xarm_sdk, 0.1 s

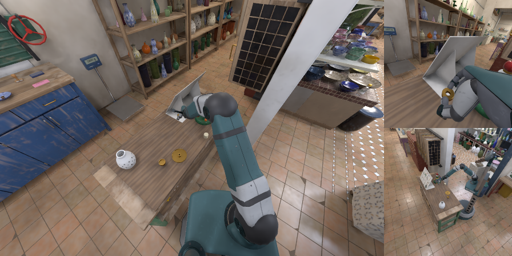R 655 357 159, 6 51 -86, 100 -10 1, 13, tips 18 27 107, 17 65 108, 6 44 63. Base. Head 7 52. Camera 15 182 847, 61 7 -79, 12 -99 0
arm.set_servo_cartesian([655.4, 356.6, 158.6, 179.3, -30.6, 84.7])
arm.set_gripper_position(114)
arm.move_thumb(17.8, 26.6, 106.9)
arm.move_index(17.4, 65.1, 108.2)
arm.move_middle(6.5, 44.0, 63.1)
base.move(0.0, 0.0, 0.0)
head.move(6.8, 51.7)

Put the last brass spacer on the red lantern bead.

arm.set_servo_cartesian([677.3, 315.9, 191.7, 179.8, -30.2, 81.0])
arm.set_gripper_position(0)
arm.move_thumb(17.5, 32.2, 104.1)
arm.move_index(18.8, 56.8, 104.5)
arm.move_middle(6.5, 44.0, 63.0)
